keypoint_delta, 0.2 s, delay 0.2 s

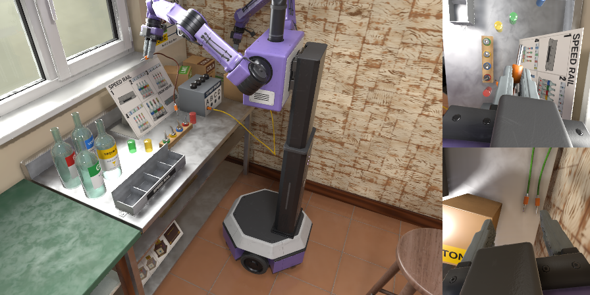R 80 725 2014, -17 98 3, 15 0 99, 70. L -334 545 1476, -23 92 -31, -81 -1 58, 14. Base. Camera 1737, 0 59 81, 100 1 0

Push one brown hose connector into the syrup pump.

R500500500 L551392494500500504474500516 B500500500
